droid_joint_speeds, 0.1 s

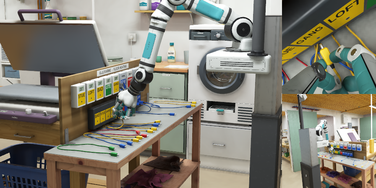R joints -31 57 107 -133 23 -19, 604 248 59, 58 2 -81, -81 -2 -58, 39, tips 0 28 100, 12 -1 143, 16 22 108, -16 22 108, -12 -1 143. Torso joints 831. Base. Camera -345 2207 562, 38 -91 -18, -92 -38 0

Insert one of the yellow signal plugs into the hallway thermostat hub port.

[0.06, 0.12, -0.08, -0.37, 0.12, 0.14, 0.76, 0.000, 0.000, 0.000, 0.000, 0.000, 0.000, 0.000, 0.000, 0.000, 0.000, 0.000, 0.000, 0.000, 0.000, 0.000, 0.001, 0.000, 0.000, 0.00]
